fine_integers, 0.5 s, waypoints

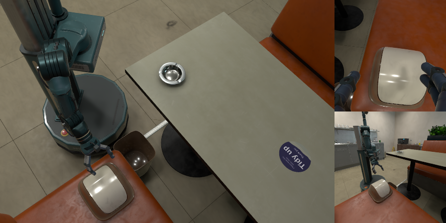R 276 -504 653, 53 -49 -70, -60 -79 10, 85, tips 0 -50 122, 10 49 123, -10 49 123. Camera 489 -858 1847, 2 47 -88, 99 11 8
27586,-50351,65282,25030,-7857,10036,8546,0,-5048,12224,967,4940,12306,-967,4937,12316

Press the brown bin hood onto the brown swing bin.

24553,-53955,60984,25162,-10484,9534,9151,0,-5348,12224,967,5233,12305,-967,5230,12314
